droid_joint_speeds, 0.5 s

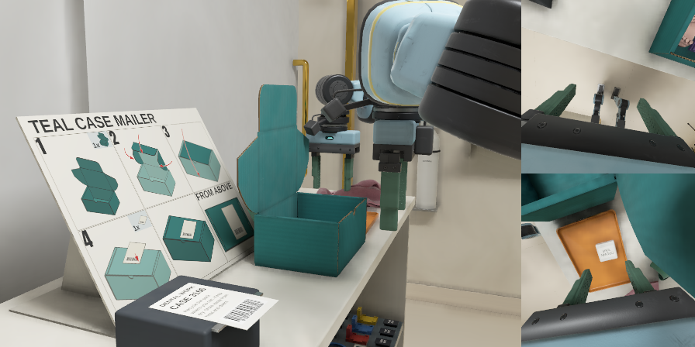R joints 133 38 -90 66 95 -99 -56, 635 -319 92, 0 -1 -100, 99 -11 0, 61. L joints 143 31 -88 106 110 -96 77, 460 109 140, 0 0 -100, 0 -100 0, 110. Torso joints 318. Base. Camera 399 792 295, 34 -93 -16, -94 -34 0

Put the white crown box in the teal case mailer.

[-0.18, 0.07, 0.00, 0.15, -0.09, 0.17, 0.07, 0.33, 0.00, 0.00, 0.00, 0.00, 0.00, 0.00, 0.00, 0.00, 0.000, 0.000, 0.000, 0.000]
